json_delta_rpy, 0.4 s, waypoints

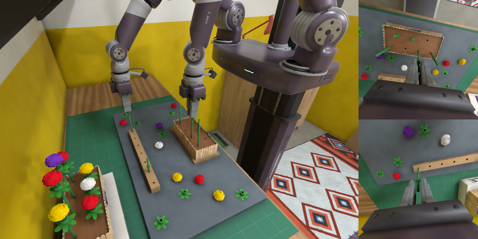R 551 -162 172, 1 0 -100, 2 100 1, 18. L 343 19 190, -1 1 -100, 2 100 1, 10. Base. Camera 643 526 564, -36 -74 -57, -90 44 0

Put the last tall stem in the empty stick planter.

{"right": {"position": {"x": 0.1, "y": -0.1, "z": 1.0}, "grip": 0.00}, "left": {"position": {"x": 0.0, "y": -0.3, "z": 0.4}, "grip": 0.19}}
